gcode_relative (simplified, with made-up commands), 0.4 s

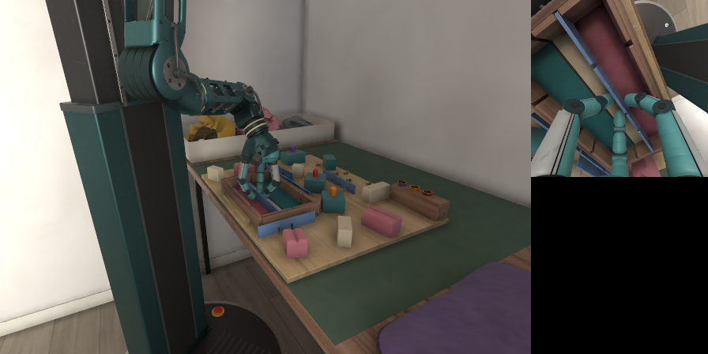R 137 148 43, -5 -4 -100, -99 11 5, 19, tips 0 -18 153, 15 9 152, -16 9 153. Base. Camera 488 -470 374, -44 82 -37, 89 46 -2

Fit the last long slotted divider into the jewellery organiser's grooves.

G91 G1 X0.1 Y0.3 Z11.5 A0.4 B-0.3 C-1.0 S19.5
